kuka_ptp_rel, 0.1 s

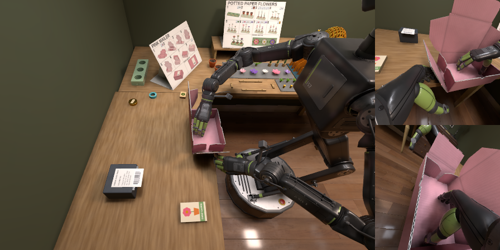R joints 59 31 -75 82 82 -50 -31, 510 -47 795, 3 2 -100, 30 95 3, 96, tips 15 -11 123, 21 106 124, 4 105 126, -12 107 122, -28 103 103. L joints 13 59 -41 118 42 -29 71, 422 147 828, 5 -72 -69, -100 -8 1, 80, tips 15 1 124, 21 -93 126, 4 -94 125, -13 -95 122, -28 -96 107. Torso joints 405. Base. Camera 619 548 1533, -2 -63 -77, -100 0 2

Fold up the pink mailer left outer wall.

R: SET_middle({middle_x 0.0, middle_y 0.9, middle_z 0.0})
L: PTP_REL {A1 4.01, A2 -0.98, A3 -2.54, A4 -3.21, A5 5.11, A6 0.41, A7 -4.55}
L: GRIP(80.5)
